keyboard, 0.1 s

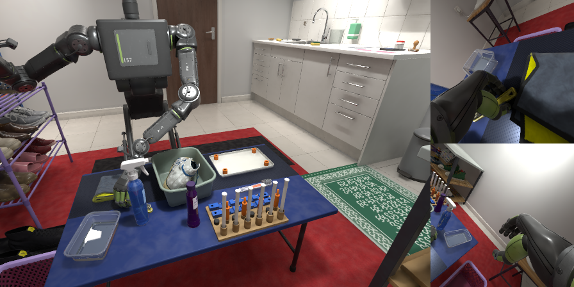R -639 168 624, 24 93 -29, 61 -37 -70, 42, tips 15 18 124, 21 75 125, 4 76 125, -12 76 121, -27 78 109. L -359 615 680, -1 100 0, 44 1 90, 29, tips 15 -25 124, 21 -69 125, 4 -69 125, -13 -70 121, -28 -71 110. Base. Camera 631, 0 47 88, 100 0 0

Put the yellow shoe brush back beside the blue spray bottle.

L> z6 thumb 0 0 1 index 0 0 1 middle 0 -1 1
